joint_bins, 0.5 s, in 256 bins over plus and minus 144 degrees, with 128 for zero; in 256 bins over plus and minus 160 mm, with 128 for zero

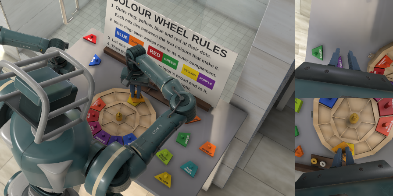R joints 97 12 -100 84 -76 92 47, 441 -29 84, -17 -13 -98, -39 92 -5, 12. L joints 114 68 -123 131 -90 77 -110, 335 268 60, 0 1 -100, 17 -99 -1, 27. Torso joints 357. Base. Camera -296 -528 1401, 47 28 -83, 56 -83 4

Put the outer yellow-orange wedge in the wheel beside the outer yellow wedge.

127 121 128 127 122 129 102 18 128 128 128 128 128 128 128 62 128 128 128 128
